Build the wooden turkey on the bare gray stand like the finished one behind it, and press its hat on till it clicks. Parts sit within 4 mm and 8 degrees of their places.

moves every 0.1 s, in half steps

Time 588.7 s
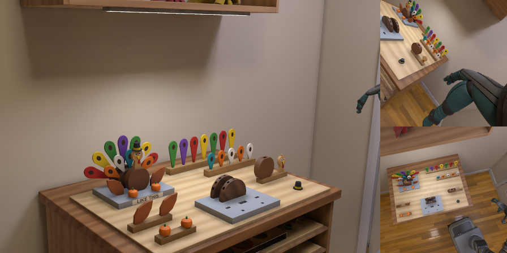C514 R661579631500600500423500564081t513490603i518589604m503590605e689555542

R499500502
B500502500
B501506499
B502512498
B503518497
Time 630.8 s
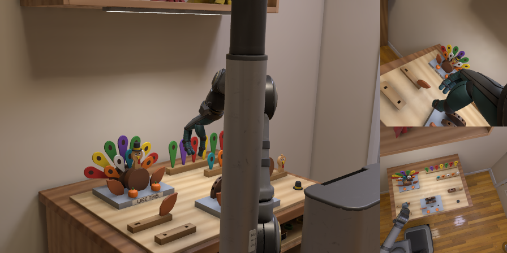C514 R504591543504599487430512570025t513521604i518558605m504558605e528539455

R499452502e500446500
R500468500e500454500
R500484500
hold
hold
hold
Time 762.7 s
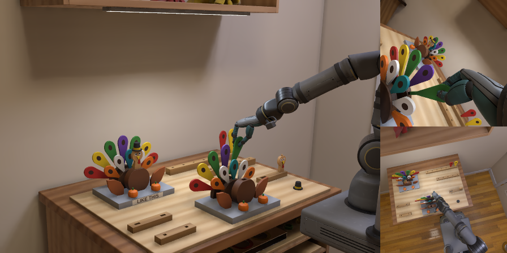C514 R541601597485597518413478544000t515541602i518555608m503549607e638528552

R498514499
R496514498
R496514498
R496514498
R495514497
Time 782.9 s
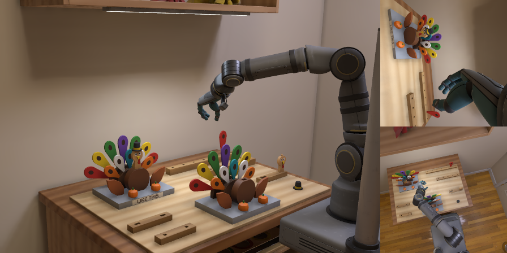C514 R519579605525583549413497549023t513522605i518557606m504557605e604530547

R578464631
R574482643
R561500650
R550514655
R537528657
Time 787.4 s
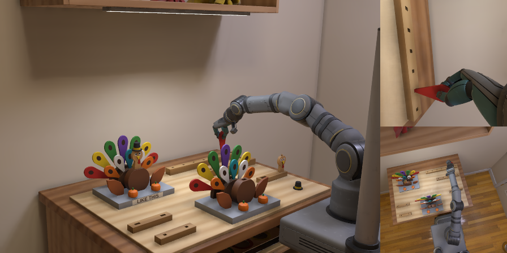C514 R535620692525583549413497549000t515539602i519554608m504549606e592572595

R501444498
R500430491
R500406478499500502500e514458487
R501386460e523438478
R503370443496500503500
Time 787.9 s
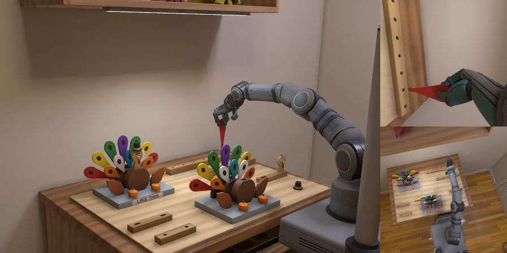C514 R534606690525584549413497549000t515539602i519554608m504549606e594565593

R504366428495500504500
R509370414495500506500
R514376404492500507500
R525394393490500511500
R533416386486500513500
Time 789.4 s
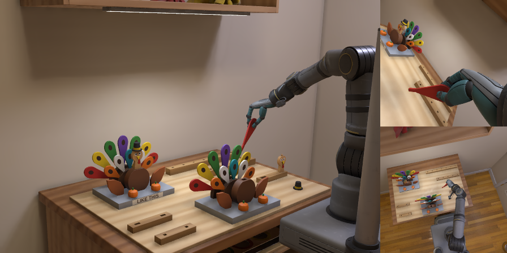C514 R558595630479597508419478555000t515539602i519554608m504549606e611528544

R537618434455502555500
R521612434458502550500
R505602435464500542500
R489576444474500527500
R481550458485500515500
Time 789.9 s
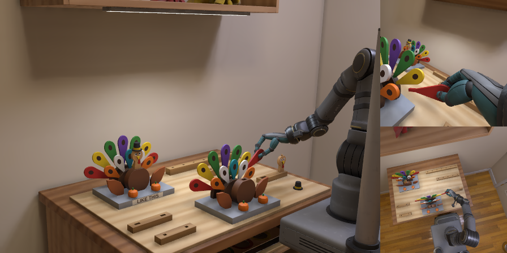C514 R561616616448584483429468563000t515539602i519554608m504549606e627532559

R483524476e522512523
R490510488e512506511
Re507502504
hold
hold
R499500502
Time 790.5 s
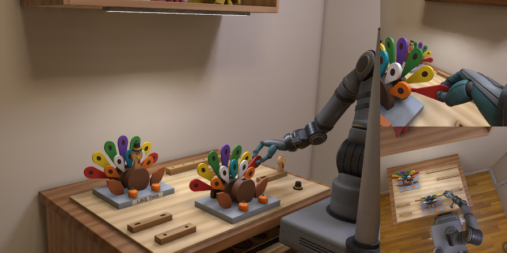C514 R559621611445581480430468564000t515539602i519554608m504549606e630534562

hold
R499502502497500501500
R497506501495500502500
R494508499493502501500
R493508496
R491508495
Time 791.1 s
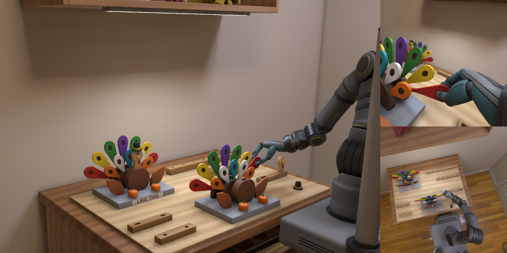C514 R558622611444580478431470566000t515539602i519554608m504549606e631535563

R490506493
R490506493
R489506492
R489506492
R489504492
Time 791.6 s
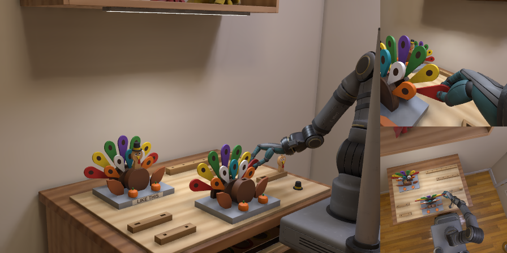C514 R556623609444580478431470566000t515539602i519554608m504549606e631535564

R490504493
R490504493
R490506493499500502500
R490506493
R492506494
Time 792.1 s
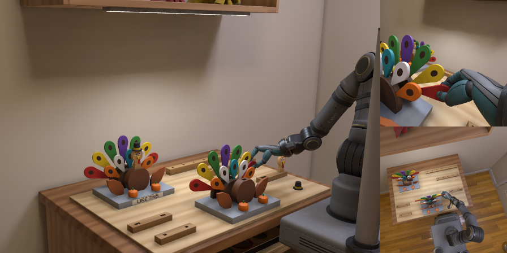C514 R553624607444580478431470566000t515539602i519554608m504549606e631536565

hold
R496502498
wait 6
R499500502
hold
hold
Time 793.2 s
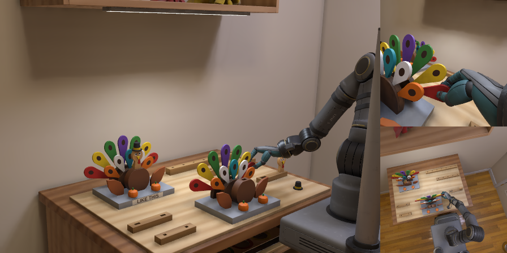C514 R553625607444580478431470566000t515539602i519554608m504549606e631536566

Rt500501500i500496499m500495498
Rt500501500i500499500m500499500
Rt500500499i500501500m500501500
Rt500500499i500502500m500502500
Rt500499499i500503499m500502499
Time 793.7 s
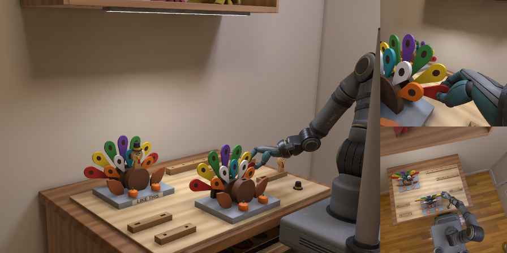C514 R553625607444580478431470566004t515537603i519555608m504551607e631536566

Rt500498500i500503500m500503500
Rt499490501i499506499m500507499
Rt498485502i499506499m500509500
Rt498486501i499503498m500506499
Rt499491501
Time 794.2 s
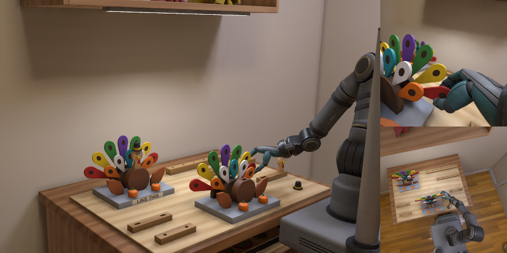C514 R553625607444580478431470566025t513522604i518561606m504560606e631536566

Ri500499499
Ri500499500
Rt500499500
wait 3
R504496505
R516486513
R527476521
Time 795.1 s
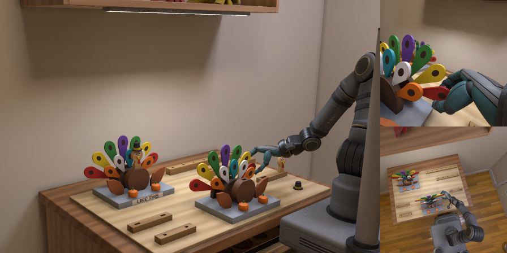C514 R553624607444579477431470566028t513519604i518560605m504560605e631536565

R538468531
R539462546501500494500
R537458571502502483500
R528460598504502466500
R516466624507504452500
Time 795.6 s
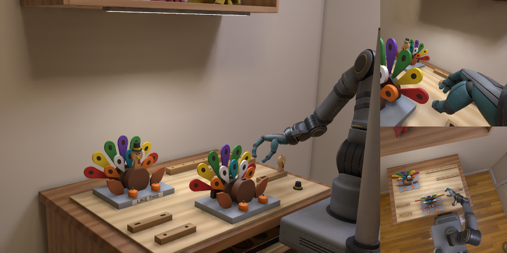C514 R561617619451584478429475566028t513519604i518560605m504560605e627533561

R516474637510508442500
R528484632511510440500
R551496613513510441500
R578508584512508443500
R596518555510506447500
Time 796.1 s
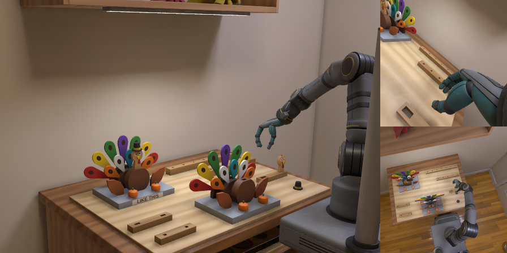C514 R569614643485598486427499568028t513519604i518560605m504560605e621535568

R596528528508506459500
R578536511506504471500
R548546503
R522550500
R509550500499500497500
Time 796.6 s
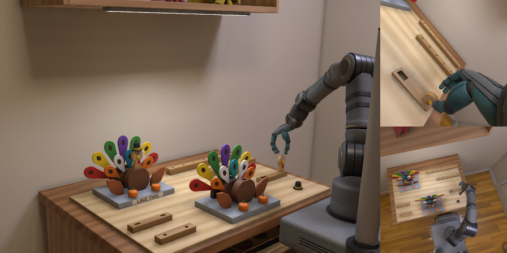C514 R586622648508599491431513571028t513519604i518560605m504560605e620536569

R502540501
hold
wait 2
R500500500
hold
Rt500509500i500495500m500495501
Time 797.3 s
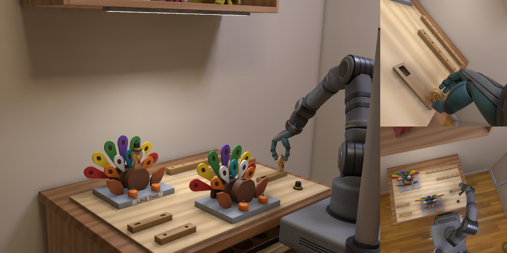C514 R586627648509599490431513571028t513519604i518560605m504560605e620537572

Rt500511500i500490498m500490497
Rt500512499i500490497m500490496
Rt501513498i500490497m500490496
Rt502512497i500492498m500492497
Rt502515496m500492497
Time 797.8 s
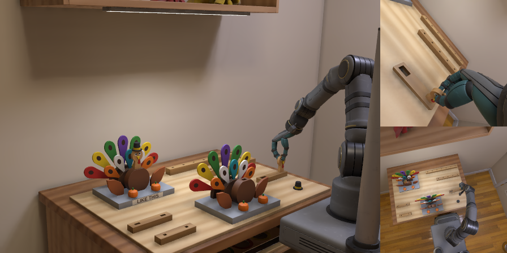C514 R586627648509599490431513571006t513531604i518550603m504549602e620537572

Rt502517494i499492498m500491496
Rt501518493i499492497m501491495
Rt500518493
hold
hold
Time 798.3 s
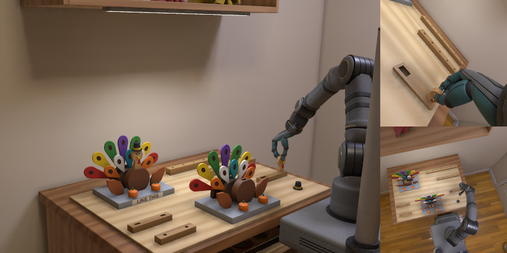C514 R586627648509599490431513571005t514531605i518549604m504548602e620537572

R500484500
R498466499
R495440497
R486420493
R467400481
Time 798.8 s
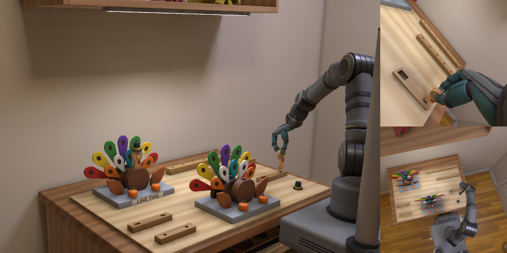C514 R586619648509599491431513571005t514531605i518549604m504548602e619535568

R447388468
R426386452
R414392441
R407402428
R405410418
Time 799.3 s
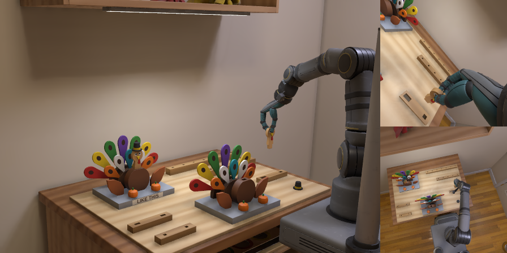C514 R571596638509599491431513571005t514531605i518549604m504548602e614530554

R406420408
R410428401
R416440388
R424450379
R436462369e498504409
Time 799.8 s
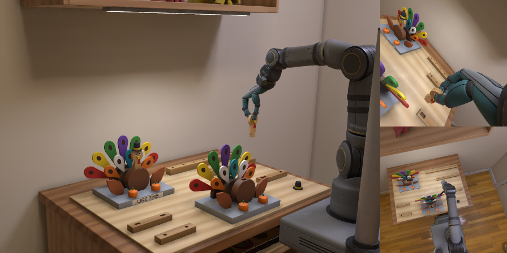C514 R551581615509599491431513571005t514531605i518549604m504548602e612528539

R446476361
R460498357
R469518357
R481546368
R488570385
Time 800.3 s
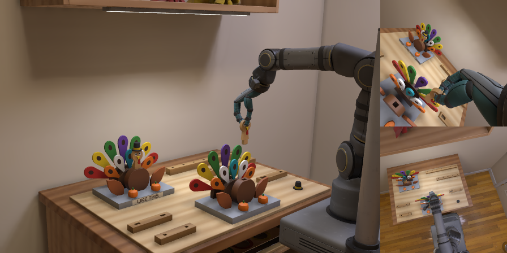C514 R543580588509599491431513571005t514531605i518549604m504548602e614531517

R495592416
R498600443
R500586470e501506485
R500564487
R501536498
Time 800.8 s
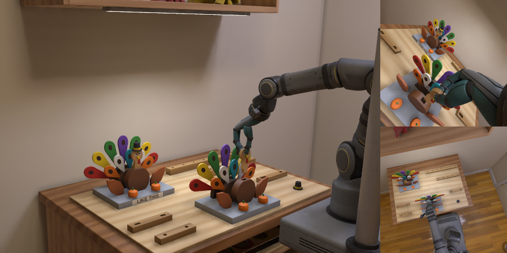C514 R542600572509599491431513571005t514531605i518549604m504548602e616534510

hold
hold
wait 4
R500500504
hold
hold
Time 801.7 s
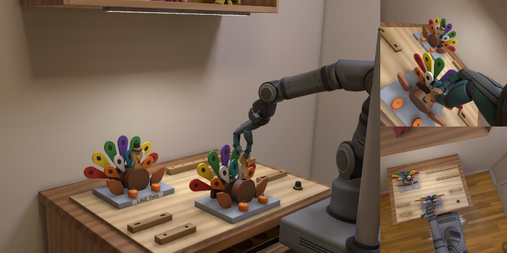C514 R542602572509599490431513571005t514531605i518549604m504548602e616534510

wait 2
R501504503499498502500
R503508504498498504500
R503512504498498504500
R501514503
R501514503
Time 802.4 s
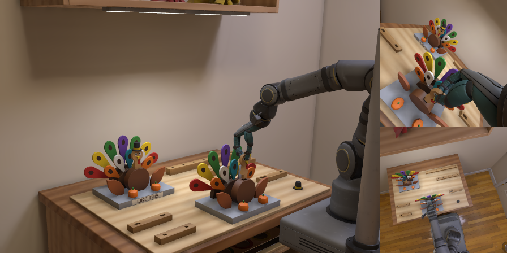C514 R542603572508599490430513570005t514531605i518549604m504548602e616534511

R501514503
R501514503
R499514502
R499514502
R501514503
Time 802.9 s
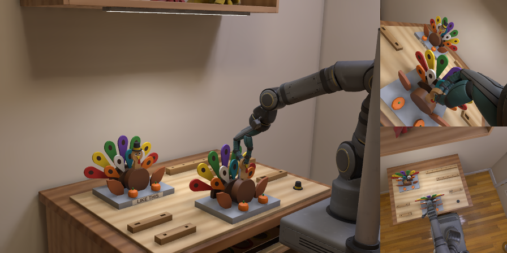C514 R542606572508599490430513570005t514531605i518549604m504548602e616533512

R501510503
hold
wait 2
Rt501512496i500495498m500494497
Rt500503499i500499499m500499499
Rt500499500i500501500m500501500
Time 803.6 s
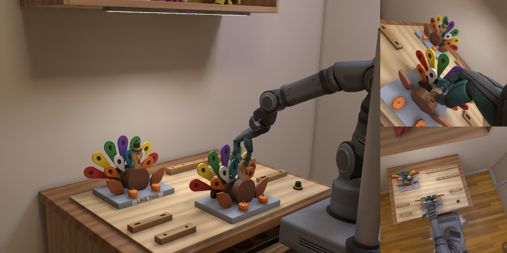C514 R542608572508599490430513570006t514530605i519549604m505548602e615533512

Rt500499500i500501500m500502500
Rt500498500i500502500m500502500
Rt500498500i500503500m500502500
Rt500491500i500508501m500508502
Rt499486499i500514501m500515502
Rt499484499i499516501m499517502
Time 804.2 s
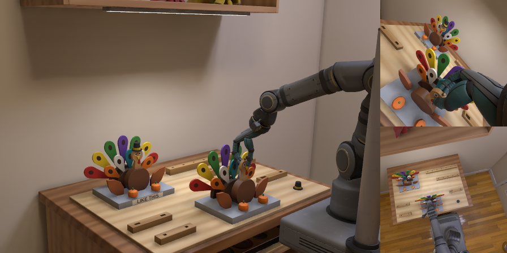C514 R542608572508599490430513570024t513521605i519558605m505557604e615533512

hold
Rt500494500i499504500m499504501
Rm499502501
Rm500502501
hold
Rm500503500
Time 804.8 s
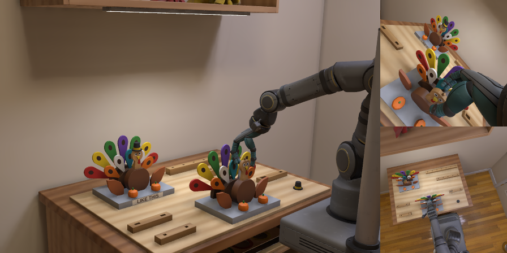C514 R542608572508599490430512570045t513510605i517568605m504567605e615533512

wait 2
Rm500503500
R500494504
R498480504m500504501
R498464508
R501450514500498500500m500501500
R507444529499494502500m500498499
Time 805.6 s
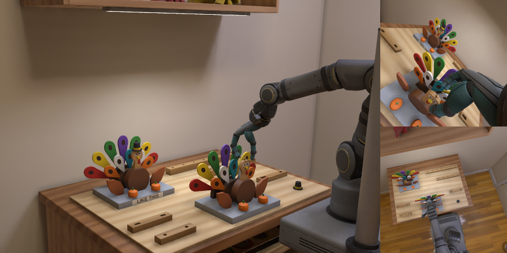C514 R542602573508599490429512570046t513510605i517568605m504570606e616533512

R520448560501484503500
R533462592502472505500
R550480619502462505500m500499500
R567500630503454506500
R586518629503452506500
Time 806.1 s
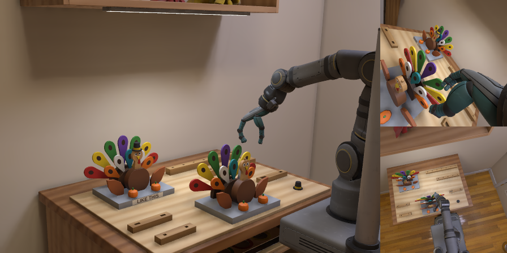C514 R549596591506599492416509554045t513510605i517568605m504568605e618529524

R599532617505450507500
R612546600505450507500
R622556582507450508500
R628566563505450507500
R629576547505450507500
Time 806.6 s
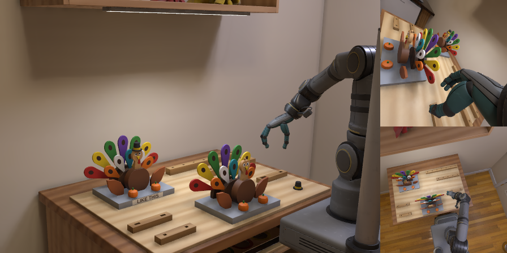C514 R576607613501600496401502517045t513510605i517568605m504568605e616528541

R625588534505448507500
R614598524505450507500
R592604514503456506500e508530601
R566602508503466504500e511532591
R539584503503478504500
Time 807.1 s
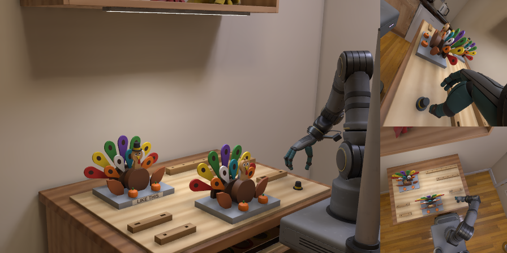C514 R597628617497600499401497485045t513510605i517568605m504568605e616533563

R518560500502488501500
R506532501
hold
hold
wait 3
R498500499
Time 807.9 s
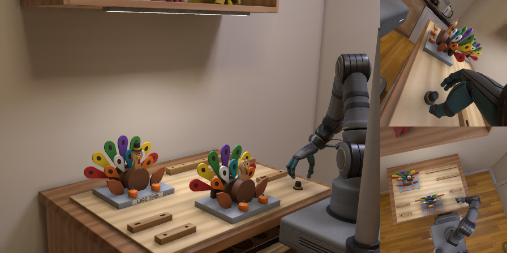C514 R598634617497600499402497481045t513510605i517568605m504568605e616535568

hold
hold
hold
R500510500
R498522499
R497532501
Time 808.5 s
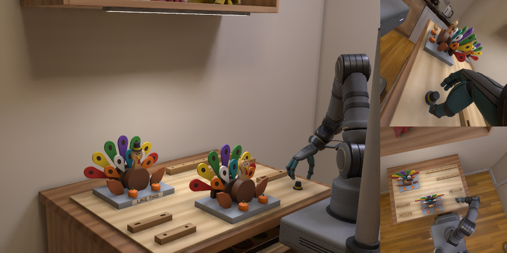C514 R598635617497600499402497481045t513510605i517568605m504568605e616536569

R497536501
R499532502
R500528500
hold
R500508500
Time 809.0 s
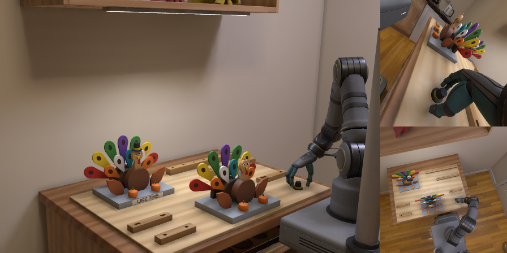C514 R598642617497600499402496481045t513510605i517568605m504568605e616538573

hold
hold
hold
Rt500513500i500490501m500490501
Rt499519500i501491501
Rt500521499i500490501m500490501
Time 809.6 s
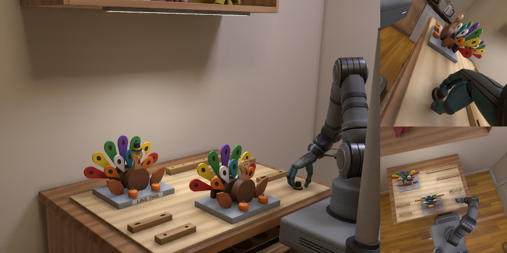C514 R598642617497600499402497481029t513520605i518562606m504561606e616538573

Rt502521497i500492500m500491500
Rt502516496i500494499m500494499
Rt504524491i500490497m500490497
Rt503526490
Rt502526490
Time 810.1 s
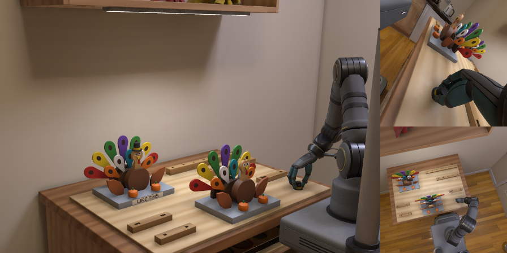C514 R598642617497600499402496481015t514531605i519560606m503557607e616538573

Rt500526489
Rt499526488
Ri499487498
hold
hold
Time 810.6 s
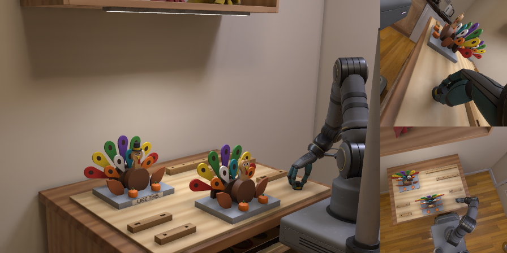C514 R598642617497600499402496481014t513534605i519562607m503559607e616538573

R500484500
R496466498
R484436487
R467414473
R445398455
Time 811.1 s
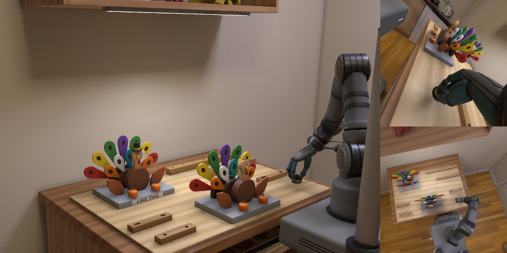C514 R595633615497600499402497481014t511534604i519562607m502560608e616534566

R425394440
R415398430
R407404424
R404410420
R401416417
